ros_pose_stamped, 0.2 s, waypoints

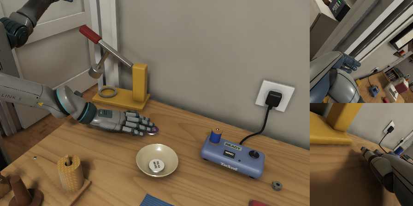R 640 -57 713, 25 15 -96, 90 33 29, 26, tips 56 104 75, 27 140 92, 5 150 96, -18 142 92, -39 120 82. L 380 106 1106, 76 -63 -16, -62 -78 14, 93, tips 15 10 122, 21 -103 119, 4 -105 123, -13 -106 119, -28 -102 98. Camera 846 -583 1236, -16 80 -57, 97 23 5
right_pose: {position: {x: 0.6401, y: -0.0571, z: 0.7126}, orientation: {x: 0.563, y: 0.813, z: 0.136, w: 0.059}}
right_gripper: {position: 0.0263}
right_thumb: {thumb_x: 0.0560, thumb_y: 0.1036, thumb_z: 0.0747}
right_index: {index_x: 0.0269, index_y: 0.1397, index_z: 0.0917}
right_middle: {middle_x: 0.0045, middle_y: 0.1502, middle_z: 0.0961}
right_ring: {ring_x: -0.0177, ring_y: 0.1421, ring_z: 0.0922}
right_little: {little_x: -0.0394, little_y: 0.1198, little_z: 0.0816}
left_pose: {position: {x: 0.3799, y: 0.1055, z: 1.1059}, orientation: {x: 0.732, y: -0.209, z: 0.593, w: 0.262}}
left_gripper: {position: 0.0931}
left_thumb: {thumb_x: 0.0150, thumb_y: 0.0097, thumb_z: 0.1220}
left_index: {index_x: 0.0213, index_y: -0.1034, index_z: 0.1191}
left_middle: {middle_x: 0.0040, middle_y: -0.1049, middle_z: 0.1229}
left_ring: {ring_x: -0.0126, ring_y: -0.1056, ring_z: 0.1194}
left_little: {little_x: -0.0283, little_y: -0.1015, little_z: 0.0984}

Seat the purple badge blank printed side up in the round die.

right_pose: {position: {x: 0.6391, y: -0.0577, z: 0.7186}, orientation: {x: 0.565, y: 0.813, z: 0.132, w: 0.055}}
right_gripper: {position: 0.0252}
right_thumb: {thumb_x: 0.0560, thumb_y: 0.1038, thumb_z: 0.0747}
right_index: {index_x: 0.0270, index_y: 0.1397, index_z: 0.0917}
right_middle: {middle_x: 0.0045, middle_y: 0.1472, middle_z: 0.0992}
right_ring: {ring_x: -0.0177, ring_y: 0.1406, ring_z: 0.0928}
right_little: {little_x: -0.0393, little_y: 0.1199, little_z: 0.0815}
left_pose: {position: {x: 0.3802, y: 0.1056, z: 1.1058}, orientation: {x: 0.732, y: -0.209, z: 0.593, w: 0.262}}
